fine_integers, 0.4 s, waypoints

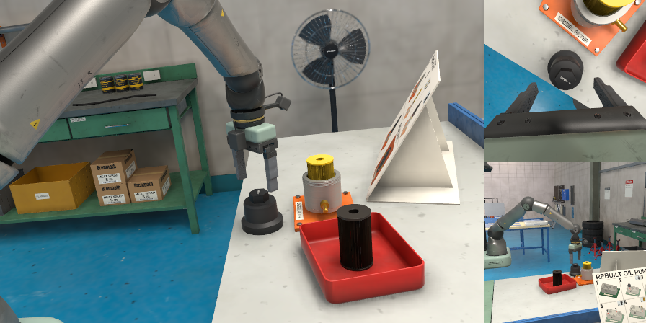R 578 -291 957, 0 0 -100, -75 -66 0, 96. Base. Camera -326 -389 1315, 94 13 -33, 9 -99 -13
57750,-29064,95735,-28577,13002,54,9604,0,0,0

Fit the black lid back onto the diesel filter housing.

57788,-29127,89330,-28577,13001,40,9603,7,-1,1
